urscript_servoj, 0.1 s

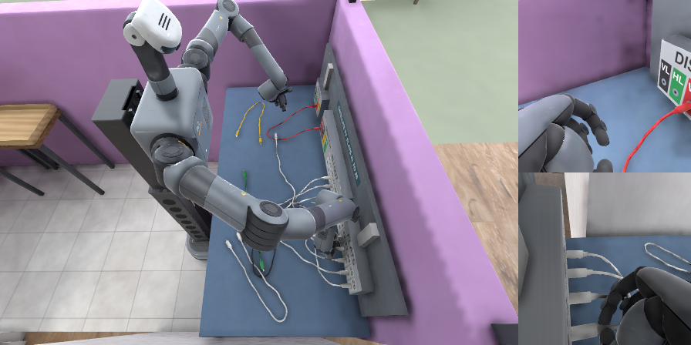R joints 82 57 -110 78 -105 74 -2, 577 -345 68, 43 -7 -90, -54 -82 -19, 0, tips 15 36 108, 25 53 108, 6 44 68, -13 41 60. L joints 77 92 -102 126 -132 78 -15, 441 361 131, 40 -6 -91, 4 -100 9, 6, tips 17 -30 107, 25 -62 109, 6 -44 75, -13 -40 66. Torso joints 759. Base. Camera 333 -569 984, -3 53 -85, 100 -1 -4
servoj([1.4237, 0.9996, -1.9240, 1.3550, -1.8305, 1.2866, -0.0402]) # right
rq_move(255) # right
set_thumb([0.015, 0.036, 0.108]) # right
set_index([0.025, 0.053, 0.108]) # right
set_middle([0.006, 0.044, 0.068]) # right
set_ring([-0.013, 0.041, 0.060]) # right
servoj([1.3502, 1.6041, -1.7854, 2.1936, -2.3108, 1.3557, -0.2662]) # left
rq_move(238) # left
set_thumb([0.017, -0.030, 0.107]) # left
set_index([0.025, -0.062, 0.109]) # left
set_middle([0.006, -0.044, 0.075]) # left
set_ring([-0.013, -0.040, 0.066]) # left
set_torso([0.759])
set_base([0.000, 0.000, 0.0000])

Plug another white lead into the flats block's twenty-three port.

servoj([1.4431, 1.0256, -1.9255, 1.3965, -1.8320, 1.3017, -0.0310]) # right
rq_move(236) # right
set_thumb([0.018, 0.029, 0.108]) # right
set_index([0.026, 0.064, 0.109]) # right
set_middle([0.006, 0.044, 0.074]) # right
set_ring([-0.013, 0.040, 0.066]) # right
servoj([1.3330, 1.4254, -1.7538, 2.1014, -2.1665, 1.5431, 0.0070]) # left
rq_move(239) # left
set_thumb([0.017, -0.030, 0.108]) # left
set_index([0.025, -0.063, 0.109]) # left
set_middle([0.006, -0.044, 0.074]) # left
set_ring([-0.013, -0.040, 0.067]) # left
set_torso([0.758])
set_base([0.000, 0.000, -0.0009])
